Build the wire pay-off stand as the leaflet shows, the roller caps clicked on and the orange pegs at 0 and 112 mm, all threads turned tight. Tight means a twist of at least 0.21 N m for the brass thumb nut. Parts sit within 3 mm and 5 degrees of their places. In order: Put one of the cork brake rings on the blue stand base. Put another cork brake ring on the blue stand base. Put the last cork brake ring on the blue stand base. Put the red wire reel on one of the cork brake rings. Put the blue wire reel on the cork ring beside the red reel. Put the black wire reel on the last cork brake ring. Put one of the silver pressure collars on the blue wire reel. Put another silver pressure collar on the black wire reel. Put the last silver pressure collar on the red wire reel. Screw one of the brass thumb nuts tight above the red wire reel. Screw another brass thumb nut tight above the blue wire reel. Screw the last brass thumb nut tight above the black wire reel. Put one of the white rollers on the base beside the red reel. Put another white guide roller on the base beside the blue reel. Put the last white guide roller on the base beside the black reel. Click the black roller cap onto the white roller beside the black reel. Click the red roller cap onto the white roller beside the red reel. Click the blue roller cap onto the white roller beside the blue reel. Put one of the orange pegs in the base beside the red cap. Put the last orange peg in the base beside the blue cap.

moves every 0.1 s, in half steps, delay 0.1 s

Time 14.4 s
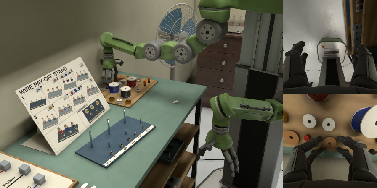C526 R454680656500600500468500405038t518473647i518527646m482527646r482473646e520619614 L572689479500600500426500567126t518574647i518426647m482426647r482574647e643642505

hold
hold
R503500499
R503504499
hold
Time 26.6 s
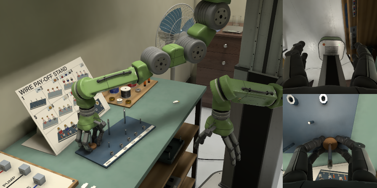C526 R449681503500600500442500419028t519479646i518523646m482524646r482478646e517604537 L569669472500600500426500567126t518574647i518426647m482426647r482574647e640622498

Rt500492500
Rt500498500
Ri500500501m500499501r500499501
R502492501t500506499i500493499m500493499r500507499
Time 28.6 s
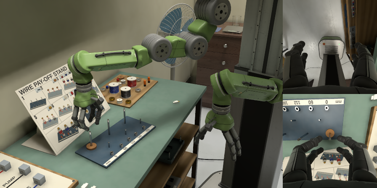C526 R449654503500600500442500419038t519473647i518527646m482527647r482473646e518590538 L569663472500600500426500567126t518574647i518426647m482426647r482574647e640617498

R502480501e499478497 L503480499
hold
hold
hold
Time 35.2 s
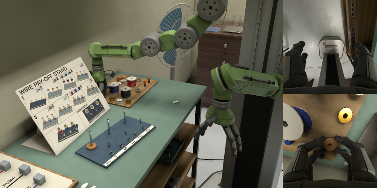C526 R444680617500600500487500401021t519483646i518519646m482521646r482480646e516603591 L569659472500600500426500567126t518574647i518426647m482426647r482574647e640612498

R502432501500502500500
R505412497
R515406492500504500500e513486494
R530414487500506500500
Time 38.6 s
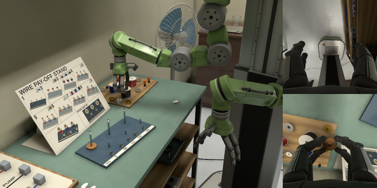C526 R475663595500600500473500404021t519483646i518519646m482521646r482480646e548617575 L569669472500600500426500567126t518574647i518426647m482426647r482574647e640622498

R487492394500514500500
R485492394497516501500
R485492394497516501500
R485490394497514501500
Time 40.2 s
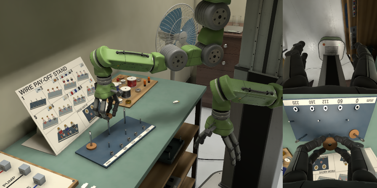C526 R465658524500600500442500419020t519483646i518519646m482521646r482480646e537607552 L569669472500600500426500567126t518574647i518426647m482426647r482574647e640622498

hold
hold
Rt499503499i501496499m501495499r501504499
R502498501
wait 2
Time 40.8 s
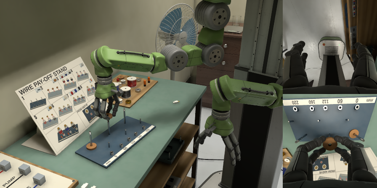C526 R465658525500600500442500419021t518483646i518519646m482521646r482480646e537607552 L569669472500600500426500567126t518574647i518426647m482426647r482574647e640622498

R502502501
R503508503
R503510503
R504510501
R503512499
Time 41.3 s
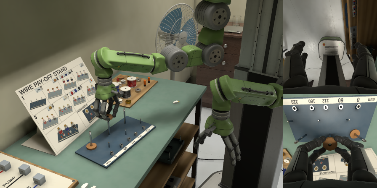C526 R465660525500600500442500419021t518483646i518519646m482521646r482480646e537608552 L569669472500600500426500567126t518574647i518426647m482426647r482574647e640622498

R503514499
R502516501
R502520501
R502532501
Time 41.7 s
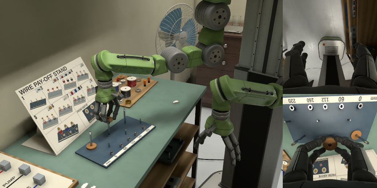C526 R465663525500600500442500419021t518483646i518519646m482521646r482480646e537609552 L569669472500600500426500567126t518574647i518426647m482426647r482574647e640622498

R504544501
R502560501
R502566501
R502550501
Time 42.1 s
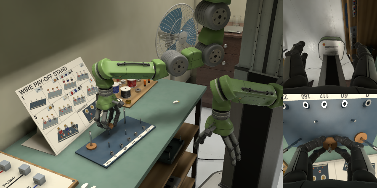C526 R465675525500600500442500419021t518482646i518519646m482521646r482480646e537615552 L569669472500600500426500567126t518574647i518426647m482426647r482574647e640622498

R503528499
hold
R504500501
hold
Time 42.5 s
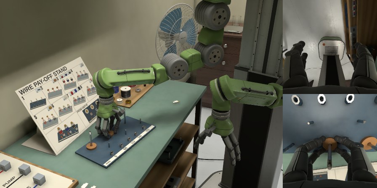C526 R465681525500600500442500419021t518482646i518519646m482521646r482480646e538617553 L569669472500600500426500567126t518574647i518426647m482426647r482574647e640622498

hold
Rt500503499i500497499m500496499r500503499
Rt500501500i500499500m500499500r500501500
Rt500499500i500501500m500501500r500499500
R503498499t500498500i500501500m500502500r500499500
Rt500498500i500502500m500502500r500498500
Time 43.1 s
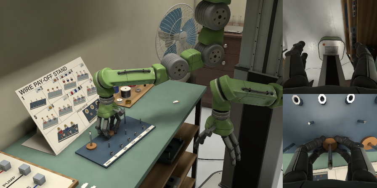C526 R465681525500600500442500419022t519482647i518520646m482522647r482479646e538617553 L569669472500600500426500567126t518574647i518426647m482426647r482574647e640622498

Rt500497500i500503500m500503500r500497500
R502498501t500492500i500506500m500506500r500494500
Rt500491500m500507500
Rt500495500m500505500r500497500
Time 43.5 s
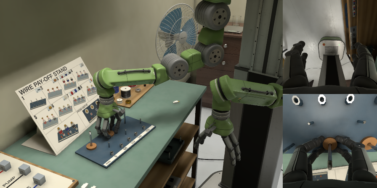C526 R465681525500600500442500419033t519476647i518524646m482526646r482475646e538617553 L569669472500600500426500567126t518574647i518426647m482426647r482574647e640622498

hold
R502496501
R502490501m500499500
R502476501
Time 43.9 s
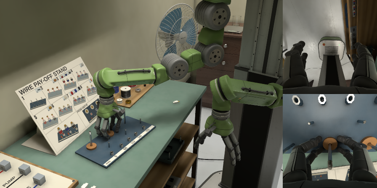C526 R465681525500600500442500419038t519472647i518526646m482529646r482473646e538617553 L569669472500600500426500567126t518574647i518426647m482426647r482574647e640622498

R502446501501500498500m500498500
R502420501m500498500
R502410501
R502414501
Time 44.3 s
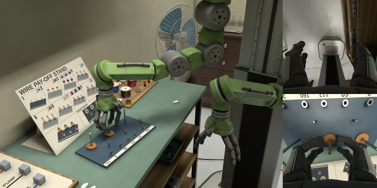C526 R465670525500600500442500419038t519473647i518527646m482528646r482473646e537612552 L569669472500600500426500567126t518574647i518426647m482426647r482574647e640622498

R502434501
R503458499
R503480499
R502492501
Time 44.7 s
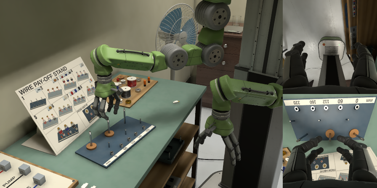C526 R465656525500600500442500419038t519473647i518527646m482527646r482473646e536605552 L569669472500600500426500567126t518574647i518426647m482426647r482574647e640622498

hold
hold
B499500500
B491498500
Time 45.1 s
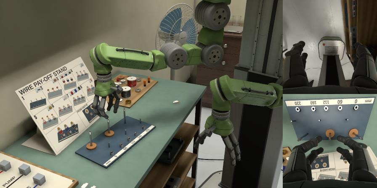C526 R465656525500600500442501419038t519473647i518527646m482527646r482473646e536605552 L569669472500600500426500567126t518574647i518426647m482426647r482574647e640622498

B477495500
B463491500
R509492511497500501500 B452488500
B447487500
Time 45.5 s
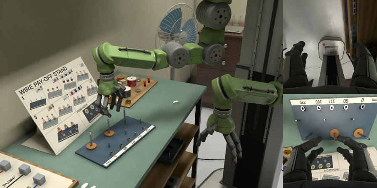C526 R470656534501600501442501419038t519473647i518527646m482527646r482473646e544605565 L574670481500600501426500567126t518574647i518426647m482426647r482574647e648622511

B448488500
B457490500
B470493500
B486496500
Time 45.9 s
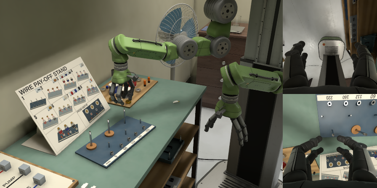C526 R481655554500600499442499419038t519473647i518527646m482527646r482473646e551605579 L585669501500600499426500567126t518574647i518426647m482426647r482574647e655622525

hold
hold
hold
hold
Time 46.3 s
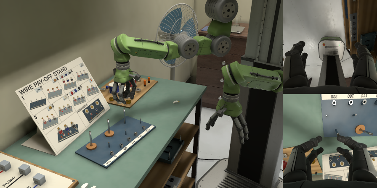C526 R482656555500600500442500419038t519473647i518527646m482527646r482473646e553605583 L585670502500600500426500567126t518574647i518426647m482426647r482574647e656622528

hold
hold
hold
hold
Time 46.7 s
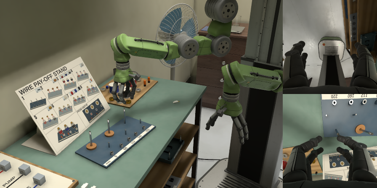C526 R482655556500600500442500419038t519473647i518527646m482527646r482473646e553605583 L586669503500600500426500567126t518574647i518426647m482426647r482574647e657622528

hold
R500500519
R500500544500498500500
R497504573499496502500
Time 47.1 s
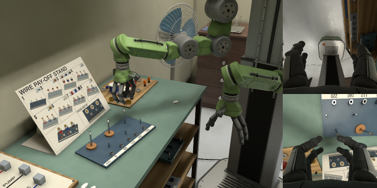C526 R481656557500600500442500419038t519473647i518527646m482527646r482473646e553605583 L585669502500600500426500567126t518574647i518426647m482426647r482574647e656622528

R492506592499494502500
R491508602500494500500
R490510604502494501500
R490510604502494501500
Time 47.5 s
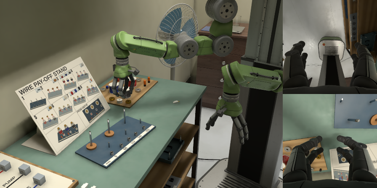C526 R480657575500600499445499417038t519473647i518527646m482527646r482473646e554607590 L585669503500600500426500567126t518574647i518426647m482426647r482574647e656622528

R492508605502494501500
R491508607502494501500
R491508607500494500500
R492508605500494500500
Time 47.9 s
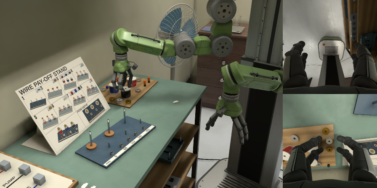C526 R477660601500600500449500414038t519473647i518527646m482527646r482473646e552610601 L585669503500600500426500567126t518574647i518426647m482426647r482574647e656622528

R492508605502494501500
R490508604502494501500
R490506604502494501500
R492508605501494503500e477508543 Le498498499
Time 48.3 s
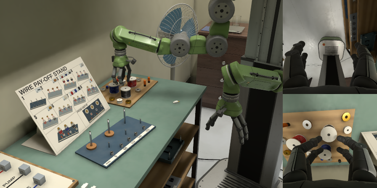C526 R475662621501600499453500412038t519473647i518527646m482527646r482473646e549610607 L585669503500600500426500567126t518574647i518426647m482426647r482574647e656622528

R492508605501494503500
R492508605502494501500
R490506604504496501500
R490508604504496501500
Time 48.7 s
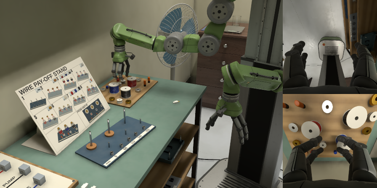C526 R472664644501600499457499410038t519473647i518527646m482527646r482473646e544610617 L585669503500600500426500567126t518574647i518426647m482426647r482574647e657622528

R491508602501494503500
R491506602501494503500
R492508599502494501500
R493520578
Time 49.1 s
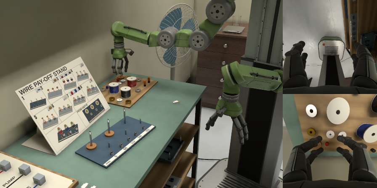C526 R469667669501600499461499408038t519473647i518527646m482527646r482473646e535604633 L585669503500600500426500567126t518574647i518426647m482426647r482574647e657622528

R495532553503496503500
R498534525
R502528507
R503516499
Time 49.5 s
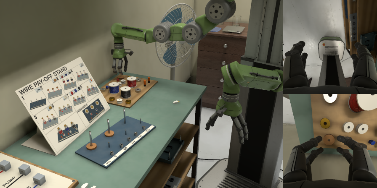C526 R468674679500600499464500407038t519473647i518527646m482527646r482473646e533603638 L585669503500600500426500567126t518574647i518426647m482426647r482574647e657622528

R501504498
hold
hold
hold
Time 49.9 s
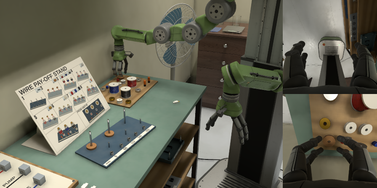C526 R468675679500600500464500407038t519473647i518527646m482527646r482473646e533603638 L585669503500600500426500567126t518574647i518426647m482426647r482574647e656622528

R501512503
R499526504
R499528502
R502520501
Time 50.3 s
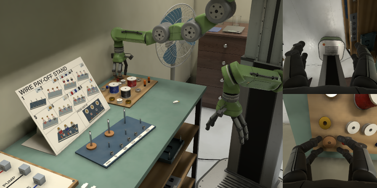C526 R468680680500600500464500407038t519473647i518527646m482527646r482473646e532603639 L585669503500600500426500567126t518574647i518426647m482426647r482574647e656622528

R502510501
R504502499
hold
Ri500501501
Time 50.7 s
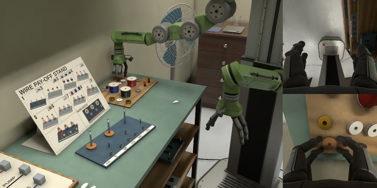C526 R468681680500600500464500407038t519473647i518526646m482527646r482473646e532603639 L586669503500600500426500567126t518574647i518426647m482426647r482574647e656622528

Rt500503500i500499500m500498500r500502500
Rt500505500i500496500m500496500r500504500
hold
Rt500505500m500496500r500504500
Rt500505500i500496500m500496500r500504500
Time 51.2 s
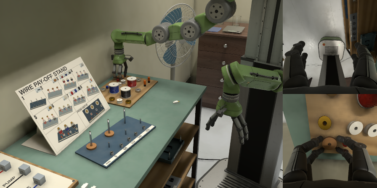C526 R468681680500600500464500407032t519476647i518524646m482524646r482476646e532603639 L585669503500600500426500567126t518574647i518426647m482426647r482574647e656622528

Rt500505500m500496500r500504500
Rt500505500i500496500m500496500r500504500
Rt499500500i500496501m500501501r500504501
Rt500503499i500497499m500497499r500503499
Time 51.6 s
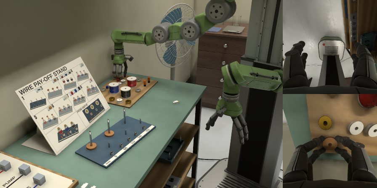C526 R468681680500600501464500407026t519480647i518521646m482521646r482479646e532603639 L585669503500600500426500567126t518574647i518426647m482426647r482574647e656622528

Rt500504498i500496498m500495498r500504498
R503500499498500499500
R503482499i500497499
R503460497m500496499
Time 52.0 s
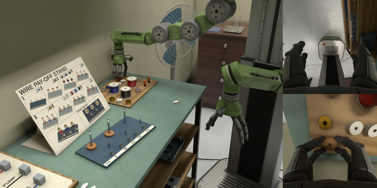C526 R468681680500600500464500407024t519481646i518521646m482521646r482480646e531602639 L585669503500600500426500567126t518574647i518426647m482426647r482574647e656622528

R506436487500502500500
R511426472500504500500
R521442444500504500500
R527470419498506499500
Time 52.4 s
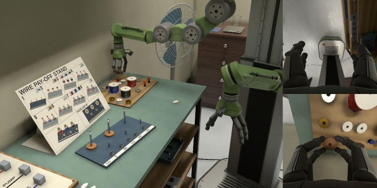C526 R468670677500600500462500407024t519481646i518521646m482521646r482480646e534602636 L585669503500600500426500567126t518574647i518426647m482426647r482574647e656622528

R528490410498506499500e537536447
R526498416498504499500e533534452
R521502437499504497500
R513502460
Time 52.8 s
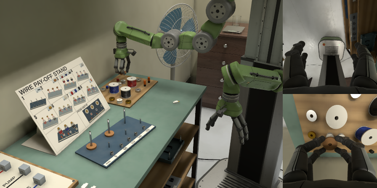C526 R474666658499600501459500409024t519481646i518521646m482521646r482480646e544611623 L585669502500600500426500567126t518574647i518426647m482426647r482574647e656621528

R506502481
R504500495
R504498499498500499500
hold
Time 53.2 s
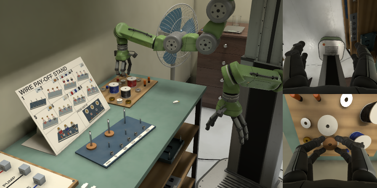C526 R475666654500600500458500409024t519481646i518521646m482521646r482480646e545611622 L585669503500600500426500567126t518574647i518426647m482426647r482574647e657621528

hold
R503488499e497492501 L503490499e498494499
R503472499e497476501 L502472501e498480499
R502456501e497462501 L502456501e498466499
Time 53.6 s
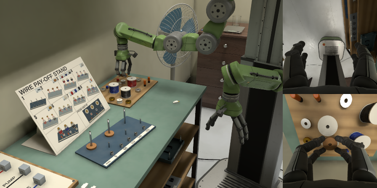C526 R475665654500600500458500409024t519481646i518521646m482521646r482480646e545609622 L585668503500600500426500567126t518574647i518426647m482426647r482574647e656619528

R502454501e497458501 L504454501e498458499
R502456501e497458501 L504458501e498458499
R503456499e500458500 L502458501e498458499
R503462499e500462500 L503462499e498462499
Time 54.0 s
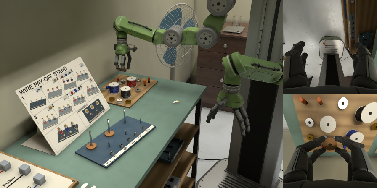C526 R475656654500600500458500409024t519481646i518521646m482521646r482480646e545602622 L585659503500600500426500567126t518574647i518426647m482426647r482574647e656612528

R502476501e500472500 L503478499e500472500
R504492501
hold
hold
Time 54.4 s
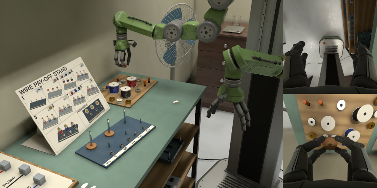C526 R475651654500600500458500409024t519481646i518521646m482521646r482480646e545596622 L585654503500600500426500567126t518574647i518426647m482426647r482574647e656607528

hold
hold
B504501500
B514503500
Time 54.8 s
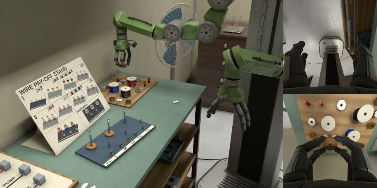C526 R475651654500600500458500409024t519481646i518521646m482521646r482480646e545596622 L585654503500600500426500567126t518574647i518426647m482426647r482574647e656607528

B528507500
B540510500
B547511500
B549512500
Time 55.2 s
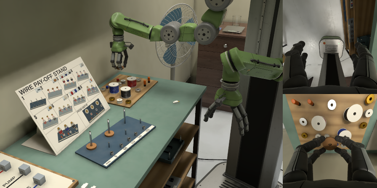C526 R468651640500600500458500409024t519481646i518521646m482521646r482480646e537596607 L578654488500600500426500567126t518574647i518426647m482426647r482574647e648607514

B547511500
B539509500
B527506500
R508498509 B513504500
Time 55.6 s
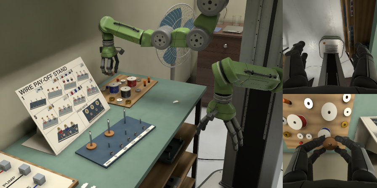C526 R459651625500600500458500409024t519481646i518521646m482521646r482480646e530596594 L569655473501600501426500567126t518574647i518426647m482426647r482574647e641607501

hold
hold
hold
hold
